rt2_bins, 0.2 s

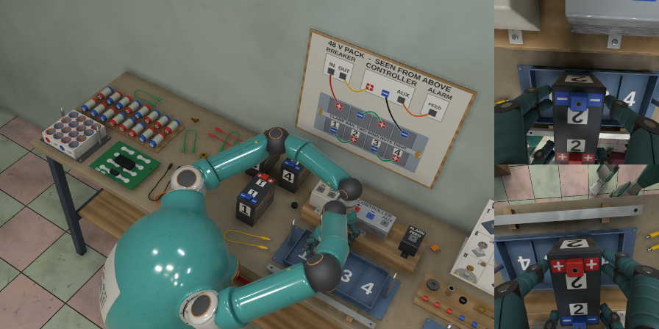R 475 -9 124, 1 1 -100, -70 71 0, 78, tips 0 -49 145, 12 45 147, -12 46 147. L 553 70 125, 1 2 -100, 71 -71 -1, 78, tips 0 50 145, 12 -45 147, -12 -45 147. Base. Camera -49 -909 1603, 18 66 -73, 98 -21 5

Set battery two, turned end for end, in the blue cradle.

0 128 128 144 128 128 128 74 128 126 128 128 130 128 128 130 128 128 128 144 128 128 128 72 128 130 128 128 126 128 128 126 128 128 128 128
